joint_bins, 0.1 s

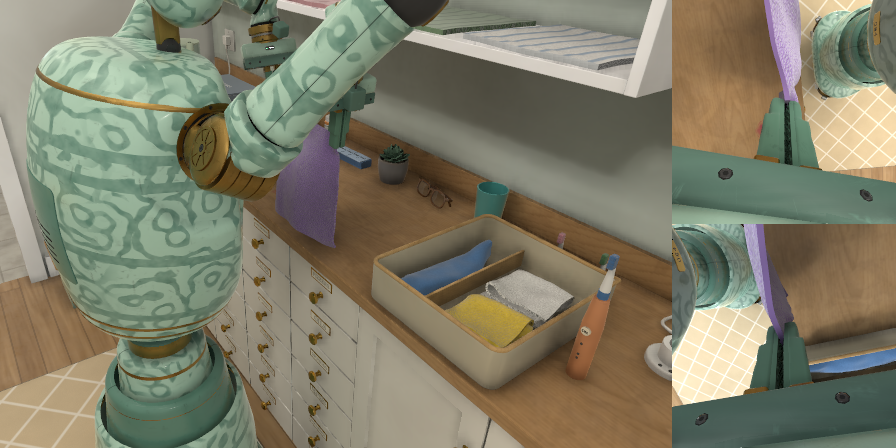R joints 162 35 -126 130 -64 72 -41, 342 -122 261, 1 14 -99, 100 -1 1, 3. L joints 147 45 -109 129 151 -77 167, 346 102 277, 0 -31 -95, -94 33 -11, 2. Torso joints 279. Base. Camera -200 -855 600, 52 70 -49, 81 -58 3

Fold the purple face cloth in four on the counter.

125 130 130 129 124 129 130 7 127 128 128 129 126 130 129 7 128 128 128 128
